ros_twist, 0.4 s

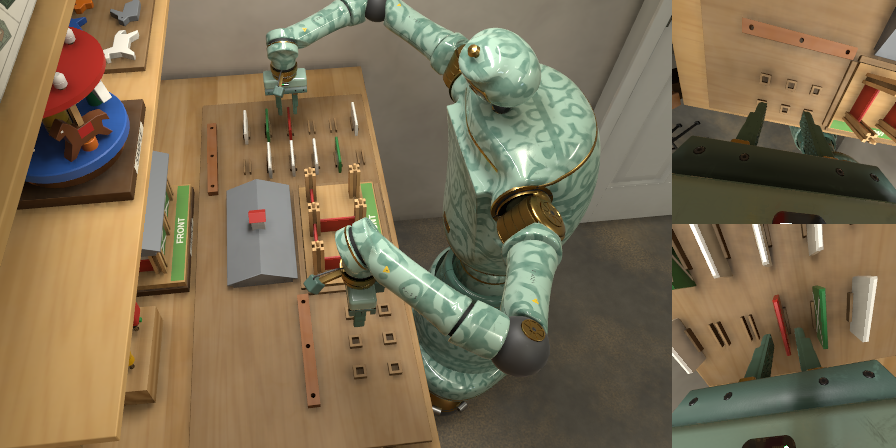R 537 -361 93, 0 0 -100, 100 0 0, 30. L 442 338 205, 1 0 -100, -1 -100 0, 46. Base. Camera 540 874 1193, -7 -60 -80, -99 11 0

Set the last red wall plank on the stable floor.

right_twist: {linear: {x: -0.004, y: 0.002, z: -0.051}, angular: {x: 0.00, y: 0.00, z: -0.02}}
right_gripper: {position: 0.030}
left_twist: {linear: {x: 0.000, y: 0.000, z: 0.000}, angular: {x: 0.00, y: 0.00, z: 0.00}}
left_gripper: {position: 0.046}
cmd_vel: {linear: {x: 0.000, y: 0.000}, angular: {z: 0.000}}
